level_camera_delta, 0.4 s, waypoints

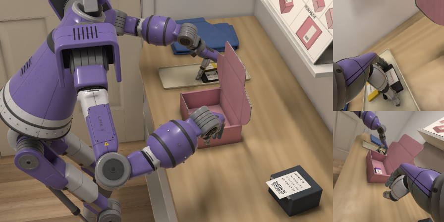R 139 1141 1328, 6 99 16, 34 -17 93, 15, tips 15 32 125, 21 62 125, 4 62 125, -13 63 122. L 187 1255 1851, 0 100 0, -97 0 -23, 96, tips 15 12 123, 21 -105 124, 4 -107 125, -13 -107 122. Base. Camera 2023, 0 61 79, 100 0 0

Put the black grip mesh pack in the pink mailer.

R500500500500500500499t500500500i500500500m500500500 L500501500500500500477t500485501i500514501m500516501r500515500
